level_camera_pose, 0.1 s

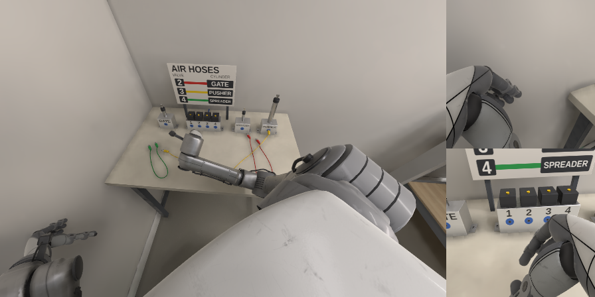R -193 596 529, -53 82 23, 42 2 91, 12, tips 16 31 123, 18 71 124, 7 47 80, -11 43 71. L -494 560 110, 12 82 56, 98 0 -20, 104, tips 9 10 133, 25 -112 135, 6 -113 135, -11 -113 131. Base. Head -38 51. Camera 1470, 0 77 63, 100 0 0
R452649382447582523542502591012t500500500i500500500m500500500r500500500 L377640278512582556598500480104t500500500i500500500m500500500r500500500 B500500500 E500500

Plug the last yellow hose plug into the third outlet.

R440652381444581517530501595012m500500499
